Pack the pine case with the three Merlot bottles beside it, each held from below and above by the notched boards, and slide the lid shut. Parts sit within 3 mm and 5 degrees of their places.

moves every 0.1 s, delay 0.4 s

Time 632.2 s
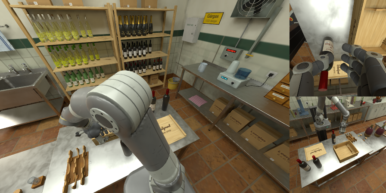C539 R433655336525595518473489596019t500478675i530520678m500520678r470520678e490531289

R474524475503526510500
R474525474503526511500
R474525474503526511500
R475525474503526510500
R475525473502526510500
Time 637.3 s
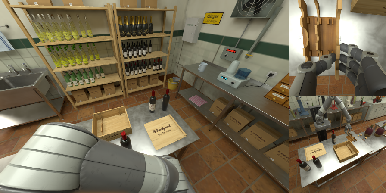C539 R396684306497598519593496537004t500485676i530512678m500512678r470512678e464545270

R536491559501503499500
R537497558e511497527
R540502557500500498500e509499529
R542506555500499498500
R541509554500499498500
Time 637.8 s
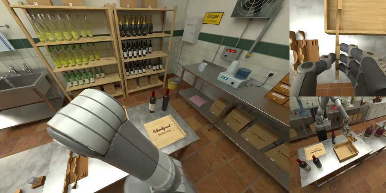C539 R412671338495598521595498532004t500485676i530512678m500512678r470512678e477537282

R538511550499499498500
R535511545499499497500
R532511538499499497500
R526509531499498498500
R515505518500499499500
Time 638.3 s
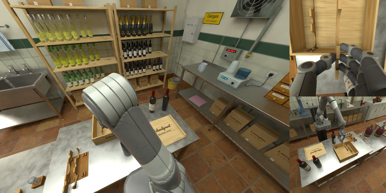C539 R435672369498598521595496532004t500485676i530512678m500512678r470512678e481537299

hold
hold
Ri500495497r500497499
R500501500
R500506499501500499500
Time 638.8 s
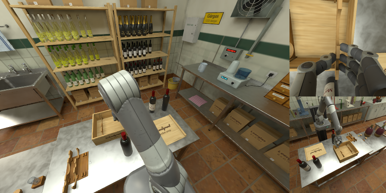C539 R450678388501598518594493534004t500485676i530512678m500512678r470512678e482542311

R500511498
R499515499501500499500
R500518500
R500522500
R500525500
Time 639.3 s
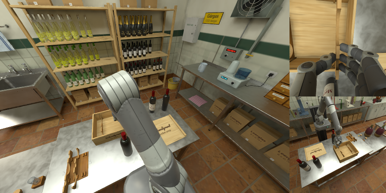C539 R450679388502598519594492534004t500485676i530512677m500512678r470512678e481542312

R500526500501500499500
R500526500501500498500
R499524499502500495500
R499522499504500491500
R498520499505500489500
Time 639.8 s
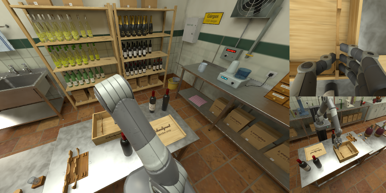C539 R450690388503598520594490534004t500485676i530512677m500512678r470512678e476547316

R498518500504500490500
R499515500503500494500
R500512500
R501507500
hold
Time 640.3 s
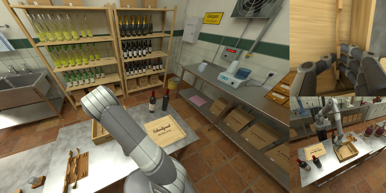C539 R450703387515596524592477533004t500485676i530512677m500512678r470512678e461559314

hold
Rt500503499i500497499m500498499r500499500
Rt500501500i500499500m500499500r500499500
Rt500498500i500502500m500502500r500502500
Rt500497500i500503500m500503500r500503500
Rt500496500i500504500m500504500r500504500
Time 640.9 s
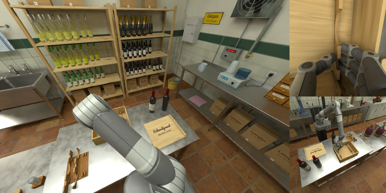C539 R449708388520594526590472532004t500485676i530513678m500512678r470512678e455565312

Rt500494500i500505500m500506500r500506500
hold
Rt500497500
Rr500502500
hold
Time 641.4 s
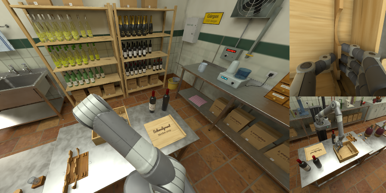C539 R450709388520594526590472532010t500482676i530516678m500515678r470515678e455565312

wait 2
R498483499
R496465499e515477490
R497455500500499501500
R501455503501499502500
R508458510503499504500
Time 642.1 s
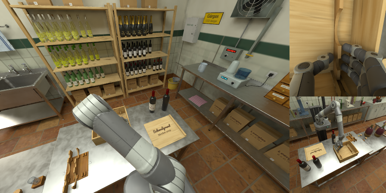C539 R450709388520594527590472532019t500478676i530520678m500520678r470520678e455565312

R517463516506498507500t500496500i500504500m500504500r500504500
R529473525510495510500t500487500i500512500m500512500r500512500
R537484530513493512500t500480500i500520500m500520500r500520500
R538494531514493512500t500474500i500523500m500525500r500523500
R536499530515493511500t500472500i500526500m500526500r500526500
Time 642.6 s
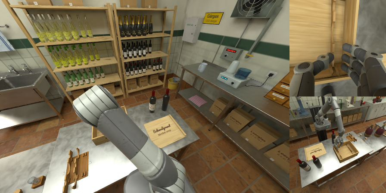C539 R450686389516594529591474533019t500478676i530520678m500520678r470520678e466550306

R535503528516495510500t500475500i500524500m500524500r500524500e525499524
R535505525517497509500
R535507522518500509500m500508499
R539508521519506510500
R543509520519511510500
